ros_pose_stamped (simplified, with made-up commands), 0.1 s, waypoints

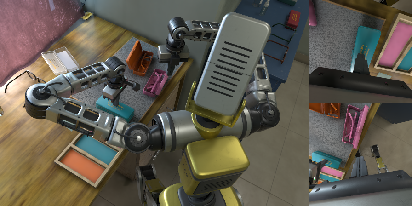R 347 21 194, -1 0 -100, -8 -100 0, 0. L 331 242 60, 0 0 -100, -75 67 0, 0. Base. Camera -368 340 961, 58 -22 -78, -24 -97 10
right_pose: {position: {x: 0.3474, y: 0.0209, z: 0.1943}, orientation: {x: 0.999, y: -0.042, z: -0.003, w: 0.000}}
right_gripper: {position: 0.0000}
left_pose: {position: {x: 0.3312, y: 0.2419, z: 0.0602}, orientation: {x: 0.409, y: -0.913, z: -0.001, w: 0.000}}
left_gripper: {position: 0.0000}
base: {forward: 0.0000, left: 0.0000, turn_left: 0.000}

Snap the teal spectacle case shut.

right_pose: {position: {x: 0.3680, y: 0.0075, z: 0.1696}, orientation: {x: 0.991, y: -0.135, z: 0.000, w: -0.001}}
right_gripper: {position: 0.0002}
left_pose: {position: {x: 0.3309, y: 0.2418, z: 0.0889}, orientation: {x: 0.412, y: -0.911, z: -0.001, w: 0.001}}
